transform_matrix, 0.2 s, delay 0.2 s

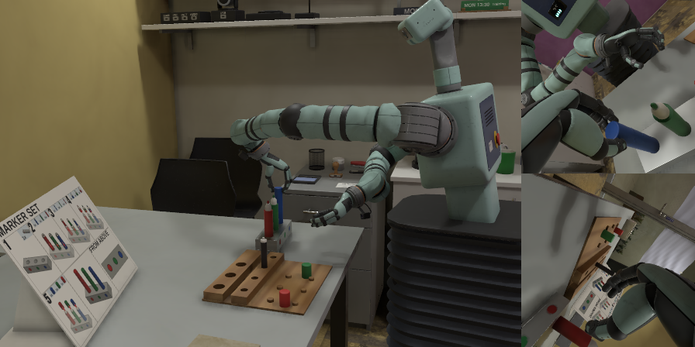R 388 129 96, 90 28 -34, -30 95 0, 44, tips 13 11 104, 20 67 105, 6 68 105. L 544 49 149, 1 -4 -100, 91 41 -1, 18, tips 13 -22 105, 20 -54 106, 5 -51 105. Base. Camera -231 1541 610, 48 -85 -24, -88 -48 -3
right matrix: -0.327 -0.301 0.896 0.388 -0.103 0.954 0.282 0.129 -0.939 0.000 -0.343 0.096; gripper: 0.044; thumb: 0.013 0.011 0.104; index: 0.020 0.067 0.105; middle: 0.006 0.068 0.105
left matrix: -0.406 0.914 0.012 0.544 0.913 0.406 -0.042 0.049 -0.043 -0.006 -0.999 0.149; gripper: 0.018; thumb: 0.013 -0.022 0.105; index: 0.020 -0.054 0.106; middle: 0.005 -0.051 0.105
base: 0.000 0.000 0.000

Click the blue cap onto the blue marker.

right matrix: -0.328 -0.301 0.896 0.388 -0.102 0.954 0.283 0.129 -0.939 0.001 -0.343 0.096
left matrix: -0.406 0.914 0.012 0.545 0.913 0.407 -0.041 0.050 -0.042 -0.005 -0.999 0.147; gripper: 0.020; thumb: 0.013 -0.021 0.104; index: 0.020 -0.056 0.106; middle: 0.005 -0.053 0.105
